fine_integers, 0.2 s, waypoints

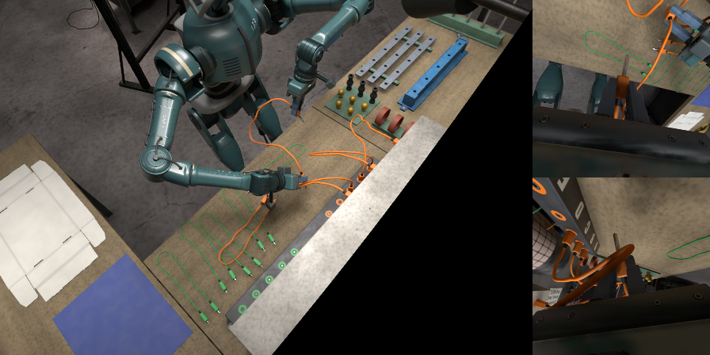R 493 -135 113, 17 74 -65, -86 -21 -46, 15. L 365 -12 264, -2 -30 -95, 18 -94 29, 15. Base. Camera 872 -577 1134, -40 31 -86, 72 68 -9
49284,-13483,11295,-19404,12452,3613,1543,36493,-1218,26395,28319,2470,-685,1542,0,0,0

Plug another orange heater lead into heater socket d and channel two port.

50991,-12583,11340,-17269,14616,4695,42,40986,114,30578,27941,2511,1254,42,-3,-1,-1
